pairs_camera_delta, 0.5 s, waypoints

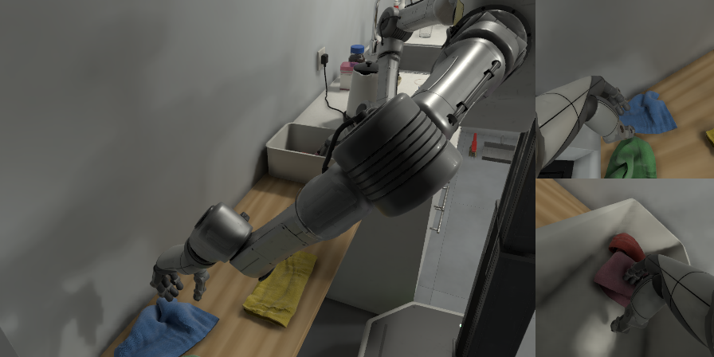R 250 -50 1504, 9 84 53, -90 -16 41, 84, tips 10 1 134, 25 102 135, 7 101 135, -12 102 131. L -164 228 842, 3 83 55, 93 18 -33, 31, tips 15 -27 134, 25 -75 135, 6 -74 135, -11 -75 131. Camera 818, -6 -84 -54

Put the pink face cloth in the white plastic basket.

R: position x=+8 y=+2 z=-5 rotation rx=-1.8 ry=+1.8 rz=-2.6 grip=-8 thumb thumb_x=+0 thumb_y=+4 thumb_z=-1 index index_x=+0 index_y=-6 index_z=+0 middle middle_x=+0 middle_y=-5 middle_z=+0 ring ring_x=+0 ring_y=-6 ring_z=+0 | L: position x=+0 y=+0 z=+0 grip=-1 thumb thumb_x=+0 thumb_y=+0 thumb_z=+0 index index_x=+0 index_y=+0 index_z=+0 middle middle_x=+0 middle_y=+0 middle_z=+0 ring ring_x=+0 ring_y=+0 ring_z=+0
